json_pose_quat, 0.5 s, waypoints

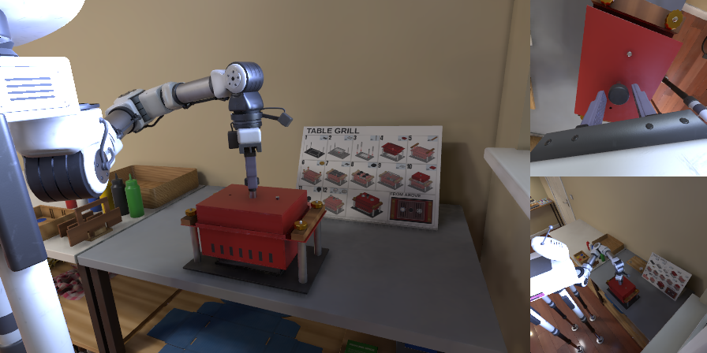R 565 -124 209, -1 0 -100, -70 -71 0, 46. Base. Camera 34 -621 423, 73 63 -28, 64 -77 -6
{"arm": {"position": [0.565, -0.124, 0.209], "rotation": [0.002, 0.925, -0.380, -0.002], "gripper": 0.046}, "base": [0.000, 0.000, 0.000]}

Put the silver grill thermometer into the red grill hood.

{"arm": {"position": [0.587, -0.111, 0.241], "rotation": [0.002, 0.962, -0.272, -0.001]}}
